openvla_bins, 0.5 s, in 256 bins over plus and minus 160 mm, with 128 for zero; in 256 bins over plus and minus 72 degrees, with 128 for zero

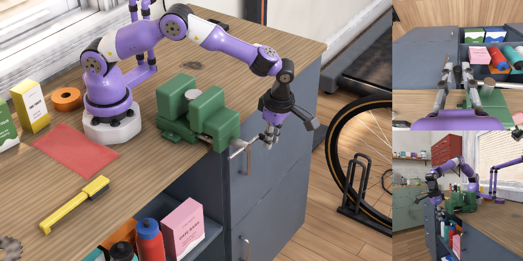R 179 23 1254, -4 71 70, -62 53 -58, 15. Camera 1697, -6 -79 -61

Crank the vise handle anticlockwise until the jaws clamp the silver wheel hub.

88 185 110 135 121 123 30
